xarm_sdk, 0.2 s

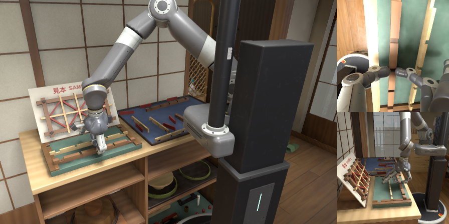R 294 507 848, 11 4 -99, 97 20 11, 10, tips 0 -18 158, 30 126 156, 0 16 160, -30 124 157. Base. Camera -650 575 1432, 84 -36 -41, -38 -93 3
arm.set_servo_cartesian([294.5, 506.9, 847.8, 173.5, -0.7, 101.8])
arm.set_gripper_position(57)
arm.move_thumb(0.0, -18.1, 158.4)
arm.move_index(30.3, 125.6, 155.8)
arm.move_middle(0.0, 15.5, 160.0)
arm.move_ring(-30.3, 124.3, 157.4)
base.move(0.0, 0.0, 0.0)

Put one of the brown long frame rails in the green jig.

arm.set_servo_cartesian([294.6, 507.0, 845.6, 173.5, -0.1, 101.8])
arm.set_gripper_position(0)
arm.move_thumb(0.0, -3.2, 148.8)
arm.move_index(30.3, 125.9, 155.6)
arm.move_middle(0.0, -5.7, 147.6)
arm.move_ring(-30.3, 124.2, 157.5)
base.move(0.1, 0.0, 0.0)
